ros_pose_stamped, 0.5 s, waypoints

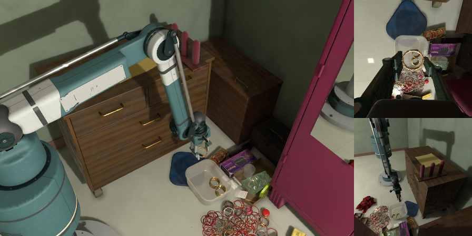R 688 -563 360, 13 -11 -99, 70 -70 17, 68. Camera -482 -645 1807, 69 14 -71, 20 -98 1
pose: {position: {x: 0.6877, y: -0.5626, z: 0.3598}, orientation: {x: 0.921, y: 0.380, z: 0.039, w: 0.074}}
gripper: {position: 0.0678}

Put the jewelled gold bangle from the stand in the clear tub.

pose: {position: {x: 0.6880, y: -0.5631, z: 0.2484}, orientation: {x: 0.921, y: 0.380, z: 0.039, w: 0.073}}
gripper: {position: 0.0598}
